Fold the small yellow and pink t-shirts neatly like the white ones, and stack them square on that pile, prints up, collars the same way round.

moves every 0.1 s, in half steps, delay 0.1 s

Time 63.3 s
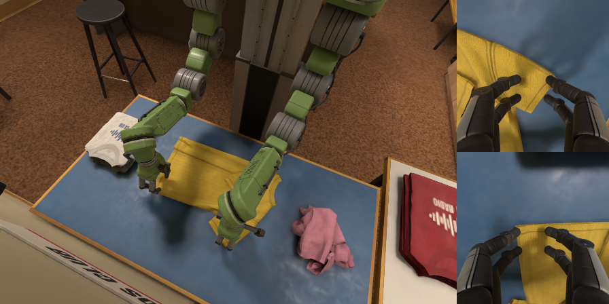C558 R455689335500600500535500594039t519472646i518528647m482528646r482472647e482641406 L519690292501600500459500409039t518528647i518473647m482472647r482528647e559639357

R503514496500502500500t500502500i500498500m500498500r500502500 L502512500t500497500i500502500m500502500r500497500
R505516497t500503500i500495499m500495499r500505499 L502514500t500497499i500504499m500504499r500496499
R505514497500502500500t500507498i500489497m500489497r500511497 L500514500t500499500i500501500m500501500r500499500
R503510496t500501500i500499500m500499500r500501500 L500510500t500500501i500499500r500501500
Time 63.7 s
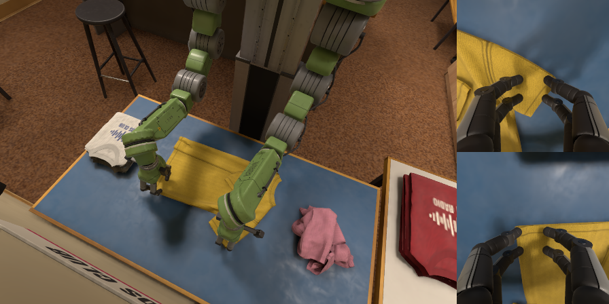C558 R455692334500600500535500593033t519475646i518524646m482524646r482476646e482642405 L519693291501600500459500409032t518524646i518476647m482475646r482524646e559640357

R502508498t500503499i500495499m500496499r500505499 L500506502t500501500m500499500
Rt500503500i500497500m500497500r500503500 L500502502r500501500
Rt500502500i500497500m500497500r500503500
Ri500500501m500500501r500500501
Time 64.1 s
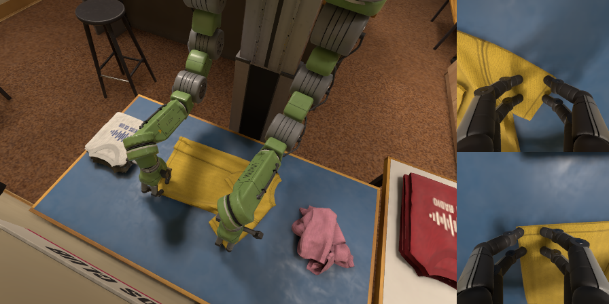C558 R455694333500600500536500593022t519480645i518518645m482519645r482482645e482643405 L518694291501600500459500409033t518525646i518476646m482476646r482525646e559641357

Ri500501501m500501501r500499501
Rt500500501 Li500501500m500501500r500499500
Rt500499501i500501500r500499500 Lt500496499i500507498m500506499r500494499
Rm500501500 Lt500494499i500510498m500509498r500490498
L502496502t500494499m500508498
Lt500503501i500495501m500496501r500505501
